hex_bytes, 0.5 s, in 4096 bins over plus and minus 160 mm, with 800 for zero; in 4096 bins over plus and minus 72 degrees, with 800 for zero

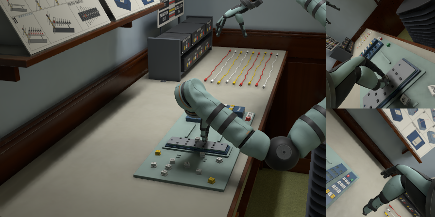R 243 335 1575, 0 100 0, -96 0 30, 81, tips 13 -10 103, 18 89 104, 3 90 105. L 117 574 1214, 2 100 3, -35 4 -94, 3, tips 14 -28 105, 14 -49 106, 6 -37 56. Base. Camera 1429, -1 37 93, 100 2 0

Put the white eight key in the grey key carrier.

8008008008008008000008008008008008008008008008008007F28A1801804831FFF800800800800800800800800800800800800
